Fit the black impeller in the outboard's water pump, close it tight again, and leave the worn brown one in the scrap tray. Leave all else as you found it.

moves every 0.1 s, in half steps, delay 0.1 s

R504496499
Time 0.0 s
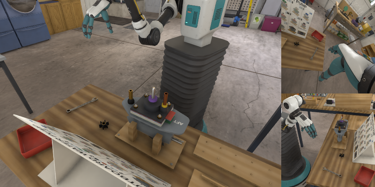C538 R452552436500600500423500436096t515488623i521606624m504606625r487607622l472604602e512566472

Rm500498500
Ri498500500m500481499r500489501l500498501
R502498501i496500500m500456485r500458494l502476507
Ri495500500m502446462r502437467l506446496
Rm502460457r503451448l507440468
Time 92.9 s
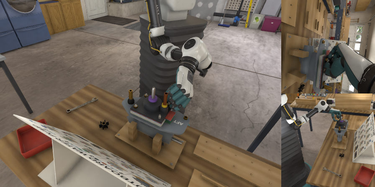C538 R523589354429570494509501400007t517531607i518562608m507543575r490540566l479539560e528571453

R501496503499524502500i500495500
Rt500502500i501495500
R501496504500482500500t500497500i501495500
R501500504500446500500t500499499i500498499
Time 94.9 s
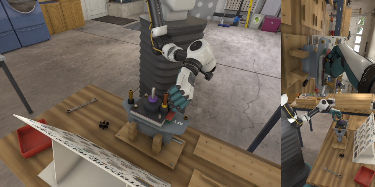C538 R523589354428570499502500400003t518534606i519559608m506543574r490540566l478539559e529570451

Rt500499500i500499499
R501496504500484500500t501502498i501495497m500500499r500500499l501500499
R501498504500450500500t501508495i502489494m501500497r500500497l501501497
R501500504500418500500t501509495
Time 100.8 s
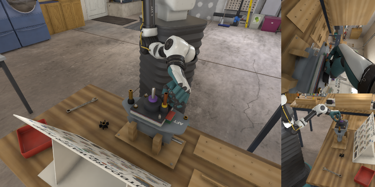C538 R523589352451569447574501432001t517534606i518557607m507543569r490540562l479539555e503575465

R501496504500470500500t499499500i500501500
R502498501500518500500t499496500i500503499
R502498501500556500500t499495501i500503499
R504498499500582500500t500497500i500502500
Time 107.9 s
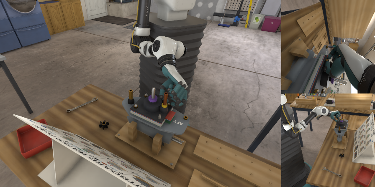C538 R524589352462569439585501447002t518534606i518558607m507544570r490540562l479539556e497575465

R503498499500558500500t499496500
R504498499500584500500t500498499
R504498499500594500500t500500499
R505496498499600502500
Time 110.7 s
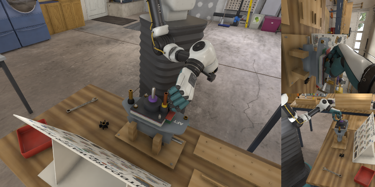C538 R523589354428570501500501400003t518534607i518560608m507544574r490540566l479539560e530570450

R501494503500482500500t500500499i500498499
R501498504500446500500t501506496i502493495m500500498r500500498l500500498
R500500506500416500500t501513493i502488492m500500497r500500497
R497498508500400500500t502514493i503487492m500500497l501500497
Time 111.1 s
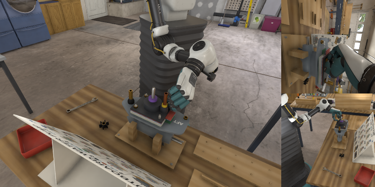C538 R523589353429570487519501402002t518534606i519558608m507544573r490540565l479539559e525573457

R498498506498400499500t502514493i503485491m500500497r500500497
R499498504498406499500m500500497r500500497l501501497
R499498504498412499500t501512494i503486492l500500498
R499498502500436500500t500505498i500494497m500500501r500500501l501500500
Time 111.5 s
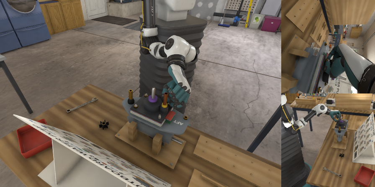C538 R523589353450569448573500431001t518535606i519558608m507544569r490540561l479540555e504575465

Rt500499500i499501500l500500502
R502498501500490500500t500497500i500503500l500500502
Rt500495500i500504500
hold
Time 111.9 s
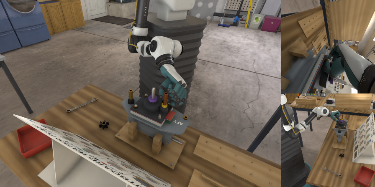C538 R524589352463569438586500448004t518533605i518560608m507544570r490540563l479540557e496575465

Rt500499500i499503499m500500502r500500501l500500501
Rt500500501m500500503r500500502
Rr500500502l500500502
Rm499500502r500500502
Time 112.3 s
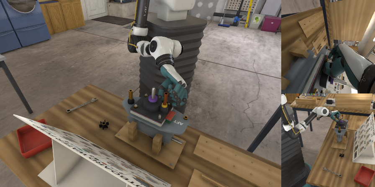C538 R524589352463569438586500449008t518531606i518564608m507544573r490540565l478539559e496575465

hold
hold
R502498501500532500500
R503498499500562500500
R508498501500584500500
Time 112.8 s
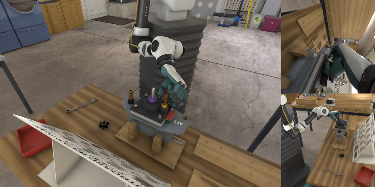C538 R523589353453570446575500434008t518531606i518564608m506544574r490540566l478539559e505575465

R508496501501592503500
R505496498501600503500
R501494496499602502500
R501494496497588501500t500505500i501495500
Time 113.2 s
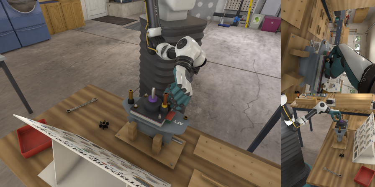C538 R523589354430570484523501403008t518531606i518564608m506544574r490540566l478539559e525572456

R500494500497556501500
Ri501495500
Rt500497500i500495500
R501496503500480500500i500499500
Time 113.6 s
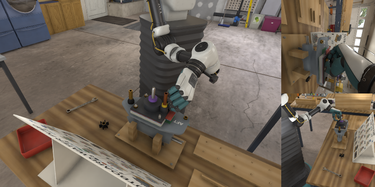C538 R523589354428570501499500400002t518534607i519559608m506544574r490540566l478539559e530570450

R501498503500446500500t500503497i501495497m500500499r500500499l501500499
R500498506500416500500t501511494i502490493m500500497r500500497l501500498
R499496508500402500500t502515492i503487491l501500497
R498496506500400500500i502487493m500500497r500500497
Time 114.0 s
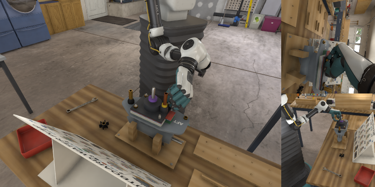C538 R523589353435570470542501409002t518534606i518558607m506544571r490540563l479540557e520574461

R498496506497404501500t502515493i503486493m500500497r500500497l501500498
R501496504498412499500t501513494i502488494l500500498
R501496504500438500500t500505497i499494497m500500501r500501500l500500499
R501496503500468500500t500499499i499500499r500500502l500500501
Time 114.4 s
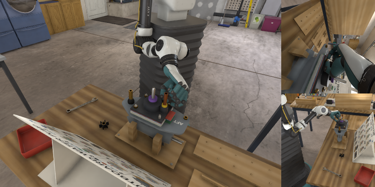C538 R524589352458569442581500442001t518535607i521558608m506544569r490540561l479540555e503575465

R501498503500514500500t501496499i498503499
R502498501500552500500t500495501i499503500
R504500499502580501500t500498501i499502500
R504498499502594501500
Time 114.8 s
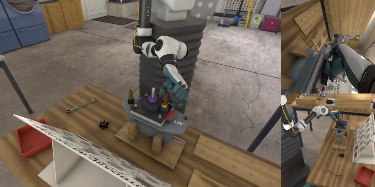C538 R523589353451570447573500432007t518531606i519561607m506544570r490540563l479540556e503575465

R505498498499602502500t500500499
R503496497499604502500i499501499
R501496496499592502500t500505500i500500501m500500504r500500503l500499503
R500492500497560501500t500504501i500501501
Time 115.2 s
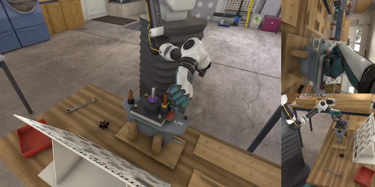C538 R523589354429570493511501401006t518532606i518562607m506544571r490540564l479539557e528571453

R501494503499528502500
R501496504500506500500t500499499i500499499
R501496503500484500500t501503497i501494497m500500499r500500499l500501499
R501498503500448500500t501509495i502489495m500500497r500500497l501501498
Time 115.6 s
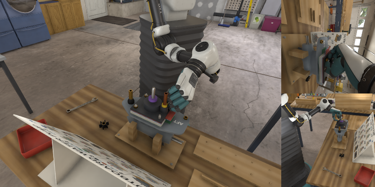C538 R523589354428570501499501400004t518534606i518562607m506544574r490540566l479539559e530570450

R501498504500418500500t501514493i502487493m500500497l501501497
R498498506500402500500m500500497r500500497
R496498505500400500500t502515492i502488494m500500497r500500497l500500498
R497498503498404499500m500500497r500500497l500500498
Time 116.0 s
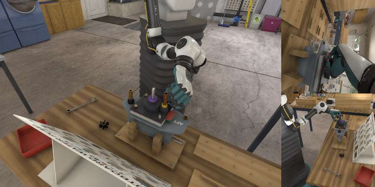C538 R523589353440570461555501416001t517535606i518559606m506544570r490540562l479540556e516575463

R497498501498410499500t502513493i502489495
R499498502498434499500t501506497i501495498m501500500r500501500
R500498500500464500500t500499500i500500499m500500502r500500502l500500501
R501498498500508500500t500497501i500502499
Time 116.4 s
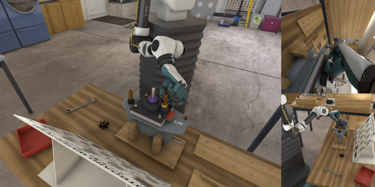C538 R524589353462569439585500448001t518535606i518559607m507544569r491540561l479540555e496575465

R503500499502548501500t500496502i500502500
R506500500502578501500t500497500
R506498500499594502500i500501500
R505496498499600502500
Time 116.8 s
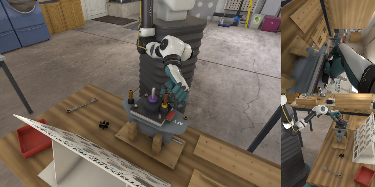C538 R523589353441570460557501418006t517532606i518561606m506544570r491540562l479540555e515575463

R503496497499604502500t500499500i500501501m500500502r500500502l500500502
R501494496499594502500t500505500i500497501m500500504r499500504l500499504
R503494499497564501500t500505500i500497501m500500504
R501494503497530501500i500496501
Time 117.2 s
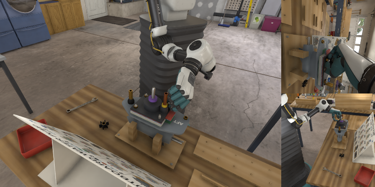C538 R523589354428570499502501400003t517534607i518560607m506543573r490540565l478539559e529570451

Rt500498500i500496501
R501496504500488500500t500499499i500499499
R501498504502454501500t501505497i501494496m500500498r500501499l501501499
R501500504502420501500t502512494i503489493m500500497r500500497l501501497
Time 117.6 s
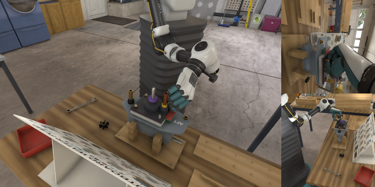C538 R523589354428570497504500400003t517533606i518559608m506543574r490540566l478539559e530570450

R498498506500402500500t502514492i503487492m500500497
R498498506500398500500t502514492m500500497r500500497l501500497
R498498506500404500500t503515491i502486492m500500497r500500497
R499498504498408499500t502514492i503486492l500500498
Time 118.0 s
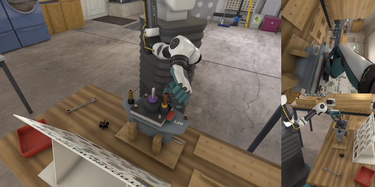C538 R523589353442570458560501420001t517535606i518558607m506544570r490540562l479540556e517575462

R499498502498430499500t501507497i501493497m500500499r500500499l500500499
Rt500499500i500500499m500500502r500500502l500500501
R502498501500488500500t500497500i500502500r500500502
R502498501t500495502i500504500
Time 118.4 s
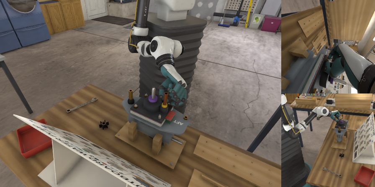C538 R524589352462569439585500448003t517534606i518559607m506543570r490540562l479540556e496575465

Rt500496500
Rt500499500r500500501l500500501
Ri499502500m500500502r500500502l500500502
Rm500500503
Rr500500502l500500502
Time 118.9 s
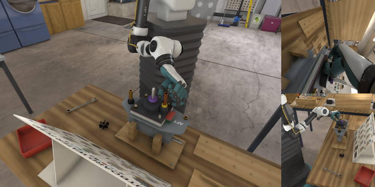C538 R524589352463569438586500448008t517531606i518564608m506543573r490540565l478540558e496575464

Rt500499500m500500502
hold
Rr500500501
hold
R502498501500506500500l501499501
R504498501500534500500
R504498501500562500500
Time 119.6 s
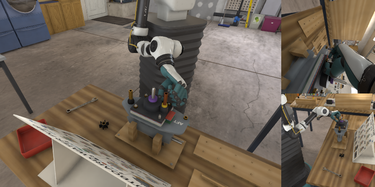C538 R523589352461569439584500446008t517530606i518564608m506543574r490540566l479539560e496575465

R508496501500584500500
R507496498501594503500
R505496498501600503500
R501496496499600502500
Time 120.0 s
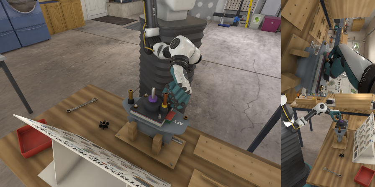C538 R523589353434570474538501407008t517530606i518564608m506543574r490540566l479539560e522574460

R499494497497584501500t500505500i500495500
R500494500497554501500
Ri500495500
R502496505500504500500t500498500i500495500
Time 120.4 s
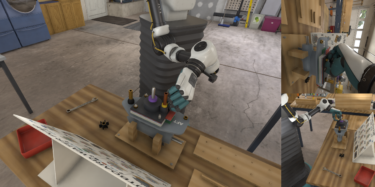C538 R523589354428570501499500400003t517534607i518560608m506543574r490540566l479539560e529570450

R501496504500476500500i500499500
R501498504500442500500t501503497i501494496m500500499r500501498l500501499
R498500506500414500500t501511494i502489493m500500497r500500497l501500497
R498496506500400500500t502514493i503487492m500500497r500500497l501500497
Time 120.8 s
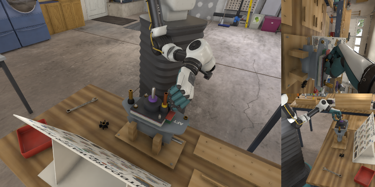C538 R523589353430570486521501402002t518533606i518558607m506543573r490540565l479539559e527571454

R498496506499400502500m500500497r500500497l501500497
R498496506497404501500t502515492i503486492m500500497r500500497l500500497
R499496504498414499500t501512494i502488494l500500498
R499496504500438500500t501505498i501495498m500500501r500500501l500500501
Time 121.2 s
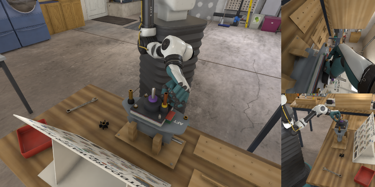C538 R524589352455570444578500437002t517534606i518558607m507543569r490540561l479539555e503575465

R499496502500470500500t500499500i500501500
R500496500500518500500t500496500i500503500
R503498499500556500500t500495501i500503500
R504498499500580500500t500498500
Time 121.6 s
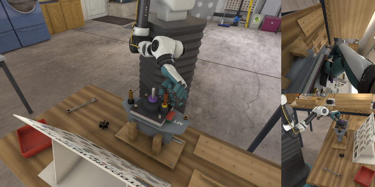C538 R523589352454570446576500435006t517531607i518561607m507543571r490540563l479539556e504575465

R506498500499592502500
R504496499499600502500i499501500m500500501r500500501l500500501
R503496497499604502500i499502500m500500502r500500502l500500502
R501494496499590502500t500505500i500496500m500500503r500500503l500500503
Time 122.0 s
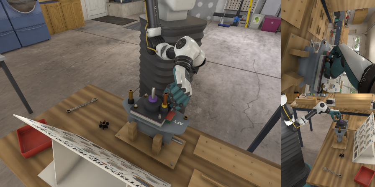C538 R523589354431570483525501403007t517531606i518563607m507543572r490540564l479539557e525573457

R501494498499558502500
R501494503499526502500
R501496504500504500500t500498500i500500501
R501496504500482500500t501502498i501497498r500501499l500500499
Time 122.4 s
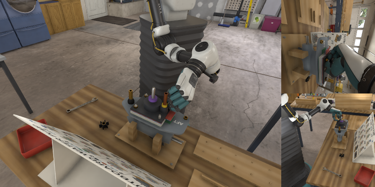C538 R523589354428569501499501400002t517534607i518559608m507543574r490540566l479539560e530570450

R501498504500446500500m500500498r500501498l500500498
R501498504500416500500t501503498i501496498
R498498506500402500500t500504499i500496499m500500497r500500498l501500498
R498498506498400499500r500500498
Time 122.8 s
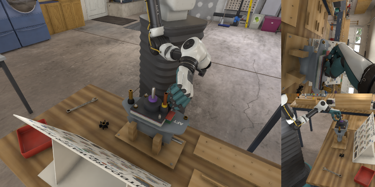C538 R523589353435570471542501409002t518534605i518559608m507543571r490541564l479539558e521574460

R499498504498404499500t500505499i501494498m500500498l500501498
R499496502498412499500t500504499i501494497
R500496500500436500500t500501499i500497498l501500500
Rt500499500i500501500m500500501r500500501l500499501
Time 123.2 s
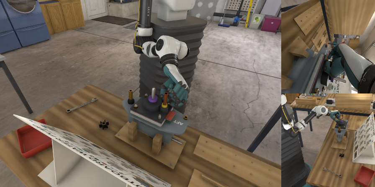C538 R523589353458569442581500441001t518535605i518559608m507543570r490541562l479540556e504575465

R503498499500514500500t500496500i500503499
R504500499500554500500t500495502i499504500
R506498500500580500500t500498500
R506498500500594500500t500499500i500502500m500500501r500500501l501500501
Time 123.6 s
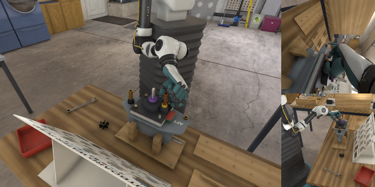C538 R523589353451570448573500432007t518531606i518562608m507543571r490540563l478539557e503575465

R504496499500600500500m500500502r500500502l501500502
R503496497499604502500t500499501m500500503
R501494498499592502500t500504501i501495500r500500502l500500502
R501494498499562502500i500495500
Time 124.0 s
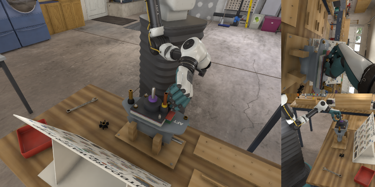C538 R523589354429570492511501401006t518532606i518563608m507543573r491540565l479539559e528571453

Ri500495500
Rt500498500i501495500
R501496504499484502500i501495500
R501496504500450500500t500503497i501496497r500500499l500500499
